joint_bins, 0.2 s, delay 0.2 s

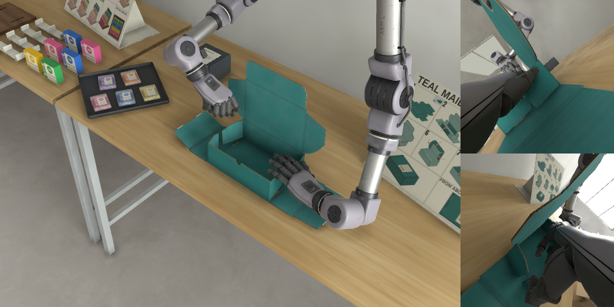R joints -27 12 102 -132 86 70, 173 -133 927, 0 3 -100, -27 96 3, 21, tips 15 20 108, 23 68 109, 5 44 73, -11 41 65, -27 37 59. L joints -6 13 34 -98 90 22, 167 150 816, -5 -59 -81, 18 79 -59, 29, tips 56 -103 75, 30 -142 98, 5 -154 102, -20 -145 98, -44 -122 85. Torso joints 681. Base. Camera 1031 789 1915, -52 -53 -67, -72 70 0

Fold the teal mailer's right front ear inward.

125 158 118 167 116 122 49 128 128 128 128 128 128 128 128 129 128 128 128 128 128 128 128 128 127 128 128 128 37 130 129 127 128 128 128 128 128 128 128 128 128 128 128 128 128 128 128 128
